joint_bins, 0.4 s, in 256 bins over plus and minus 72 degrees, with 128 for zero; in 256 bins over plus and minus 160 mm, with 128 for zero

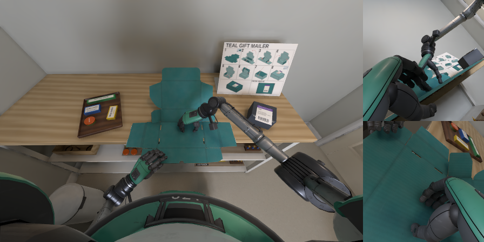R joints 36 23 -46 85 68 -70 -54, 447 -18 17, 0 1 -100, 2 100 1, 42, tips 16 18 124, 21 76 125, 4 76 125, -12 77 122, -27 80 109. L joints -35 10 0 98 136 -60 -135, 279 101 11, 62 -66 -43, -30 31 -90, 46, tips 15 -16 125, 21 -77 126, 4 -77 126, -12 -77 122, -28 -80 110. Torso joints 314. Base. Head 2 50. Camera 102 4 561, 60 3 -80, 4 -100 0

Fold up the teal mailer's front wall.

128 127 128 126 128 129 128 119 128 128 128 128 128 128 128 128 128 128 128 128 128 128 128 124 133 128 143 121 141 141 121 128 128 128 128 128 128 128 128 128 128 128 128 128 128 128 128 128 128 128 128 128
